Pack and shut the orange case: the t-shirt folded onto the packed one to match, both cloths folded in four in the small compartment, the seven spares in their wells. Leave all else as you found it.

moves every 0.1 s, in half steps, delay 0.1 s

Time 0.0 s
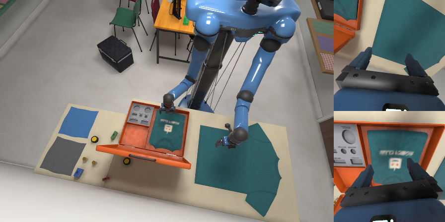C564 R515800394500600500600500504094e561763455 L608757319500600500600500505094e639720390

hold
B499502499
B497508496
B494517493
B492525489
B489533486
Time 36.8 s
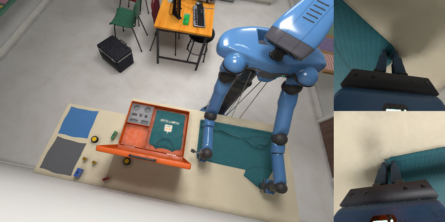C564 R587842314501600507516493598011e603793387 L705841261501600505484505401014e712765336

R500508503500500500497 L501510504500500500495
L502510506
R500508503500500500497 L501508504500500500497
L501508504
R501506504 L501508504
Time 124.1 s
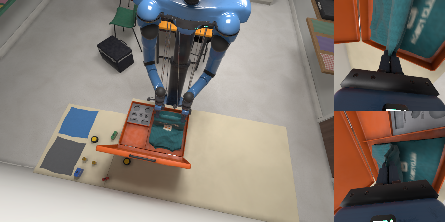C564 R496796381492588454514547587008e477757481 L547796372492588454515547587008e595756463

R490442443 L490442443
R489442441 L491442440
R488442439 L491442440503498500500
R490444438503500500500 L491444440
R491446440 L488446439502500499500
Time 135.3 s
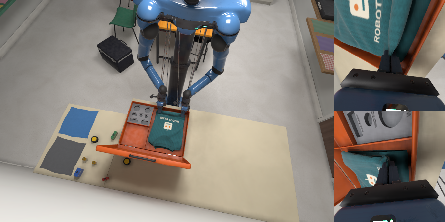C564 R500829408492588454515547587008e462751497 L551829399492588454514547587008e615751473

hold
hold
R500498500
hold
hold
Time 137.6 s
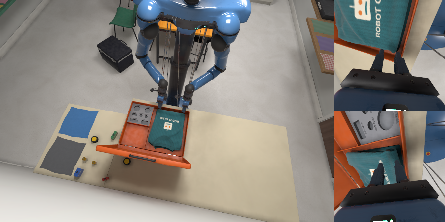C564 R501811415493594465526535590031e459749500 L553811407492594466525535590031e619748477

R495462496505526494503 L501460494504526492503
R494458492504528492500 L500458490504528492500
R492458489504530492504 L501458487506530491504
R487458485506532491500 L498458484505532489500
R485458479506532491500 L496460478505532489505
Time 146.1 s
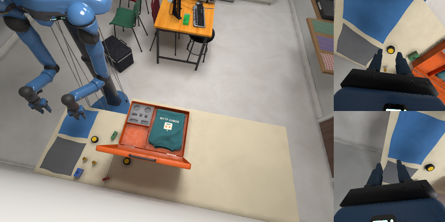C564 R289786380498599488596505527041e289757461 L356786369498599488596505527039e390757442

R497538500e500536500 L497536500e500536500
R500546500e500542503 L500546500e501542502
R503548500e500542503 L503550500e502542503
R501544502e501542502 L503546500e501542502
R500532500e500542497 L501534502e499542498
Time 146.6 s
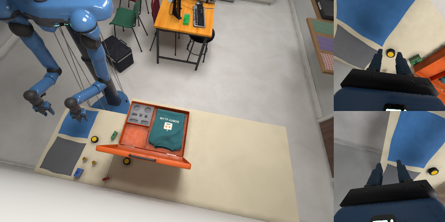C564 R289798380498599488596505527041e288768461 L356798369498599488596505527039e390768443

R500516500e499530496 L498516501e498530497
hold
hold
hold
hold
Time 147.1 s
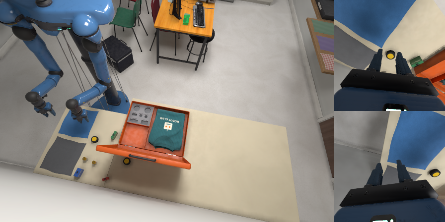C564 R289800380498599488596505527041e288772461 L355800369498599488596505527039e390772442

R501504504500498500500 L501502504500506500500
R502506506500494500500 L500506507500510500500
R503506508500492500500 L501506509500512500500
R503506510501492502500 L500506510500512497500
R503506510501492502500 L500506510500514497500
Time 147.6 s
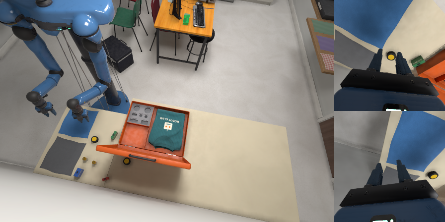C564 R289802381498599488595505532041e288772463 L356802371498599488598505519039e391772444

R503506510500492500500 L500508510500516500500
R503508510500492500500 L501508512500516500500
R504508512501490502500 L499508513500516497500
R504508512501490502500 L499508513500518497500
R504510512500490500500 L501508514502520499500
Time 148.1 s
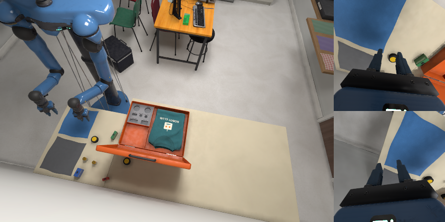C564 R290804384499599489592506539041e288772465 L356804374497599489600503504039e392772446

R505510514502488499500 L501510514500522500500
R505510516503486500497 L499512516499522498500
R505512516501486502500 L501512519500524497500
R506512518501486502500 L501512519500526497500
R506512518501484502500 L500512520500528497500
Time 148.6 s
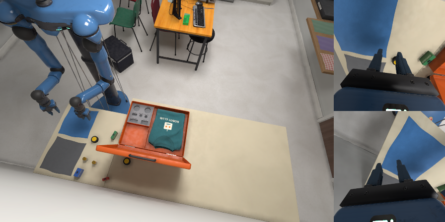C564 R292807389499600490586506551041e288772471 L356807379497599490598501480039e395772451

R507514520501482502500 L498514521500530497500
R507516520501482502500 L499514523502532499500
R505514521501482502500 L502514523502532499500
R506516522501482502500 L502516523500532497500
R506516522500482500500 L499516523500534497500
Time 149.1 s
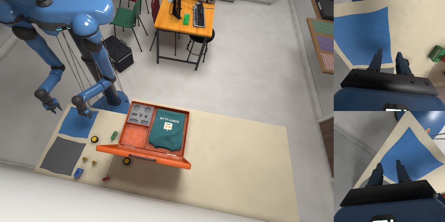C564 R293811394499600491575506566038e288772477 L356811385496600492587499451039e397772456

R508516524503482500500 L500516524500534497500
R506516522503480500500 L500516524500534497497
R506518522501480502500 L500516524500534497500
R508516524501480502500 L500516524500534497500
R506516522501480502500 L500516524500534497500
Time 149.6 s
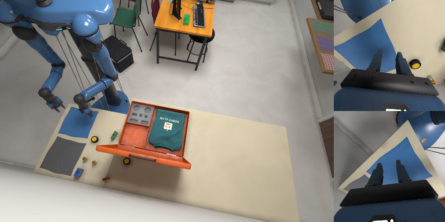C564 R295816401500600493561506579038e287771483 L356816391496600493567497425039e401772461

R506516522503482500497 L500518524500534497500
R508516521503482500497 L500516524500534497500
R508516521501482502497 L502514523500534497500
R505514521501482502500 L501514522500532497500
R505512521501482502500 L501514522500530497500
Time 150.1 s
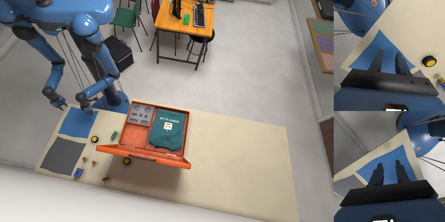C564 R297820406500600494548505588035e286771488 L356820397497600495542496409036e404771464

R506514518500484500500 L500514520502528499500
R505514516500486500500 L499512518502526499500
R505512516503486500500 L500512517499524498500
R505510516501486502500 L502512516499524498500
R506510515500488500500 L502510516502522499500
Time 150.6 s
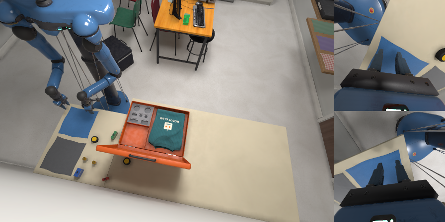C564 R298824412500600495533505594035e284769493 L356824403498600495515496401036e408770467

R505510514500488500500 L501508514502520499500
R504508512501488502500 L499508513500518497500
R503508510501490502500 L499508513499518498500
R503508510500492500500 L501508512500516500500
R503506510500492500500 L501508512502514499500
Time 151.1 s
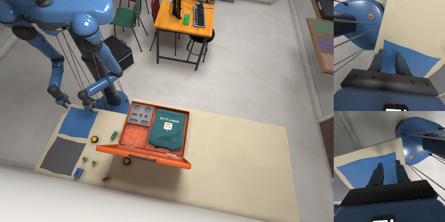C564 R300827415500600496523504597035e282768495 L356826407499600496497496400036e410770469

R503506510503492500500 L500506510502514499500
R501506509503492500500 L501506509499514498500
R503506508500494500500 L500506507499512498500
R503506508500494500500 L499504508500510500500
L499502506500506500500
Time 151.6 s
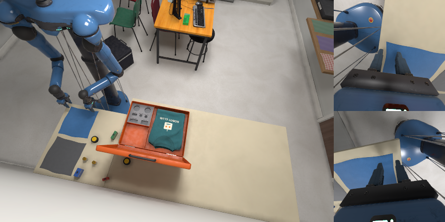C564 R300828417499600497517503599035e282768497 L356828409499600496485496401036e411769469

hold
hold
hold
R500506500 L502508499
R500516500 L502516499
R500526497 L500524497
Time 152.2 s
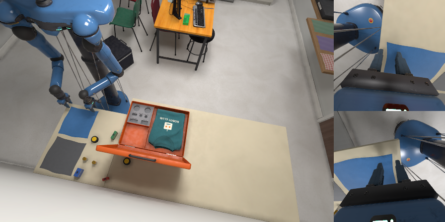C564 R300830417500600497516503599035e282768497 L356830409500600496484496401036e411769469

R500532497 L500532497
R500534497 L502536496
R500534497 L501534494
R499528498 L500526497
R499520498 L500518497
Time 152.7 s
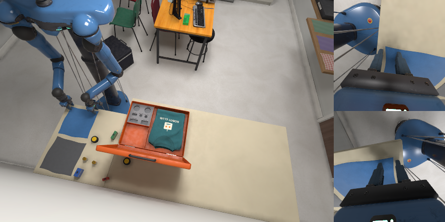C564 R300839417500600497516503599035e282768495 L356838408500600496484496401036e410769469

L502510499
hold
hold
hold
R500502500 L500500500
L500502500
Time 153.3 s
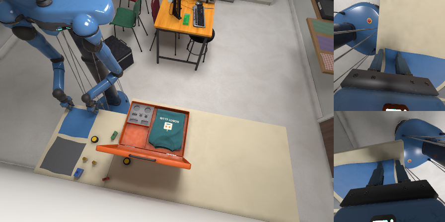C564 R300840416500600497516503599035e282769495 L357840408499600496484496401036e410770469

L500504500
R500502500 L500504500
L500504500
R500502500 L500506500
R500502500 L500506500
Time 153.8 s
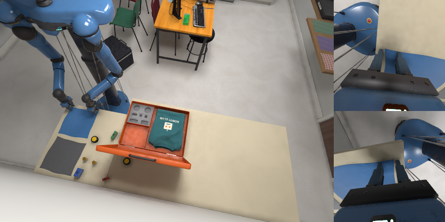C564 R300841416500600497516503599035e282769495 L357842408500600496484496401036e410770468

R500502500 L500504500
R500502500500500500497 L500506500500500500496
R500502497 L499506498
R499502496 L499504496500500500493
hold
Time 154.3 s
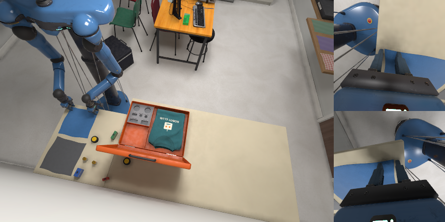C564 R300842416500600497516503599035e282769494 L356842408499600497484497401029e409770468

R499500496500500500490 L499504496500500500495
R499500496
R499502496500500500495 L500504497500500500497
R500504497
R499506498500500500497 L500504497500500500497
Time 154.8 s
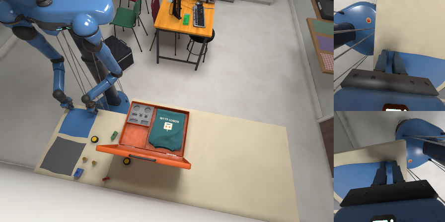C564 R300842415500600496516504599020e283769494 L356842407499600496484496401020e409770468

R499506496
R498506497500500500496 L500506497502500499496
R498506497 L501506494
R498506497503500500494 L501504494503500500494
R499506491503500500494 L499504491500500500494
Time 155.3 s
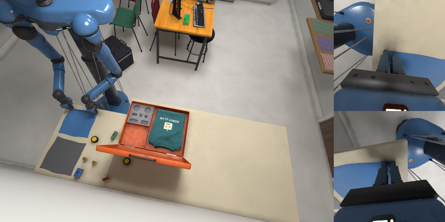C564 R300842414499600496516504599005e283769493 L356841406499600497484497401005e408770467

R497506492 L499506491500500500500
R498506494
L500504497
hold
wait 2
R499500498 L502498499
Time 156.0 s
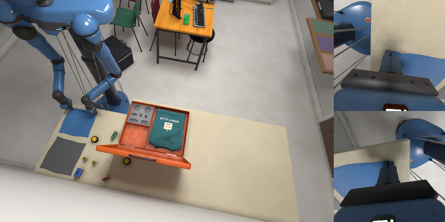C564 R300842413499600497516503599005e283770492 L356841405499600496484496401005e407770467

R499494498 L502492499
R499488498500500500495 L500488497500500500495
R500484497 L499484496
R499482496 L499482496
R498482494 L499482496502500499500
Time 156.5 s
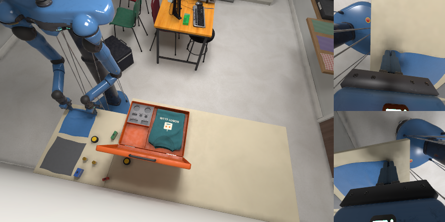C564 R300839412499600497516503599004e283770492 L356839404499600497484496401002e407770467

R499480491 L499480491
R499478488502500499500 L498478487
R497478485 L497478485502500499500
R496476481503500500500 L496476481
R497474475 L496476474503500500500
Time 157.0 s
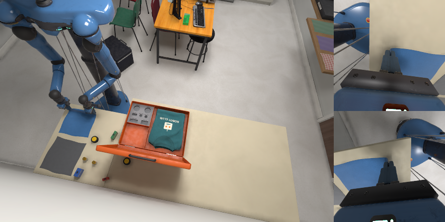C564 R299833409500600498516502599002e285770488 L355833401500600498484498401002e405771464

R496474471503500500500 L496476471504500499500
R494476465504500499500 L494476465
R492478459504500499500 L493478460504500499500
R491480454504500499500 L491480454506500498500
R492482449504500499500 L490482448506500498500
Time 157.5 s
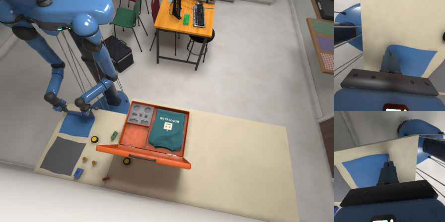C564 R298826400500600501516499599002e287772476 L354826391500600501484501401002e397772455

R493486446506500498500 L490486445506500498500
R492490444506500498500 L490490445504500499500
R490496443504500499500 L490496443504500499500
R490500443506500501500 L490502443504500499500
R490506445506500501500 L490506445506500498500
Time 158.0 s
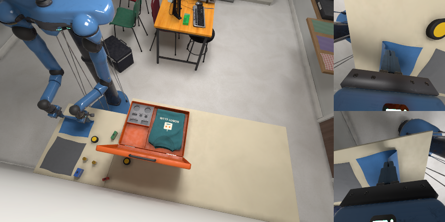C564 R295824384501600506516493598002e289772458 L351824376501600507484507402002e388771440

R490510448504500499500 L491510450
R493514453503500498500 L492514451504500499500
R494516458504500499500 L494516458504500499500
R493518463 L494518465
R495520469502500499500 L493522470502500499500
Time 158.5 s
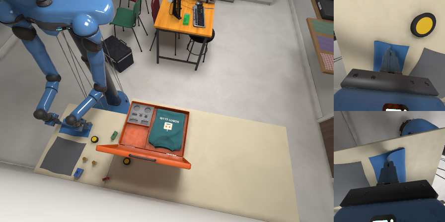C564 R293828371502599511516488598002e289769443 L349828362502599512484512402002e382768427

R497522475 L494522475
R498520480502498499500 L496520478503500500500
R498520484 L498520484
R498520487501500502500 L499520488
R499518491 L500518493
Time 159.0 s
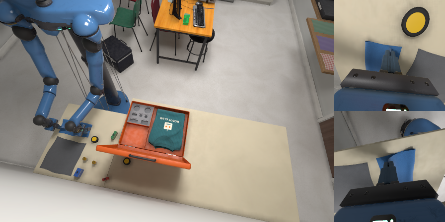C564 R292834365503599513515487598002e289766436 L348834356503599514484514402002e380765420

R500516493 L498516494
R500516497 L496516495
R499514498 L498514497
R499514498 L500514500
R499512498 L500512500
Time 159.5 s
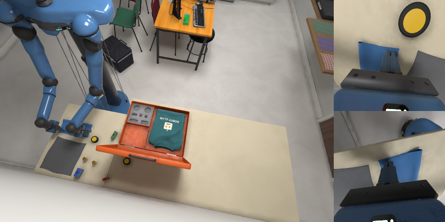C564 R292838363502599513516487598002e289765434 L347838355503599513484514402002e379764418

R500506500 L500508500
hold
hold
hold
R500500500502500499518 L500498500502500499517
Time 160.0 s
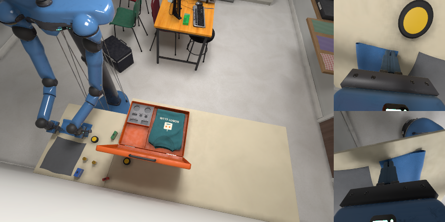C564 R292840363502599513516487598002e289765434 L347840355502599513484514402002e379764418

hold
hold
hold
hold
hold
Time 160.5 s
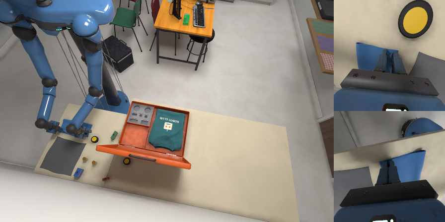C564 R292840363502599514515486598020e289765433 L347840355503599514484514402019e379764417

hold
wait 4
R500498493 L500500493
R498498484 L498500487
R496500481 L497498482
R496500481 L498498480
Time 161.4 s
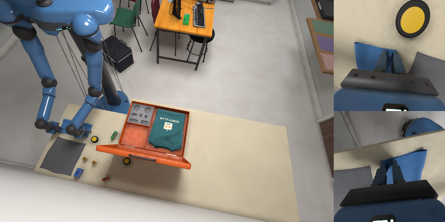C564 R292840361502599514515486598020e289764430 L347840353503599514484514402019e378763414

R498498480 L498498480
R497496482 L497498482
R497492490498500501500 L498492487498498501500
R499488496 L498486494498494501503
R500486500497500500500 L500484500497492500500
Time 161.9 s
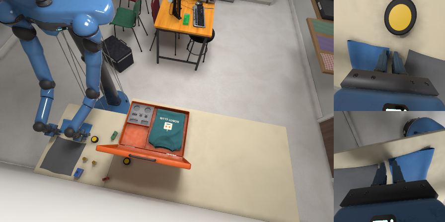C564 R291839357502599514516486598020e289762427 L346839348502599514485514402019e376761411

R498484501497500500503 L500484500497492500500
R498484501 L500482500499490498500
R497482500498500501504 L500480497499490498500
R497482500 L500482497497490500500
R496482501497500500500 L499482498497488500503
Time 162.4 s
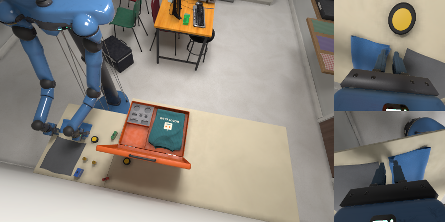C564 R290834357502599512516488598024e289763429 L346834347502599512494512401022e377762413

R494480499 L500486500499484498500
R494480502498500501500 L500490500499480498500
R492480503498500501500 L500492500497476500500
R491480504497500500503 L500492503497474500500
R488478504 L501492504499472498500
